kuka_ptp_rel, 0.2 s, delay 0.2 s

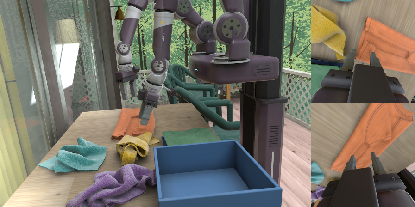R joints -13 44 6 106 0 26 56, 439 -103 124, -3 -1 -100, -68 -73 3, 48. L joints -13 2 77 92 1 -13 20, 380 115 75, 36 -8 -93, 12 -98 13, 45. Torso joints 765. Base. Camera 357 1016 373, -3 -97 -26, -100 5 -8

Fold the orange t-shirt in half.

R: PTP_REL {A1 -0.03, A2 0.21, A3 -0.11, A4 -0.41, A5 0.19, A6 0.03, A7 -0.76}
R: GRIP(44.8)
L: PTP_REL {A1 0.10, A2 -0.05, A3 0.10, A4 0.15, A5 -0.38, A6 -0.20, A7 -0.76}
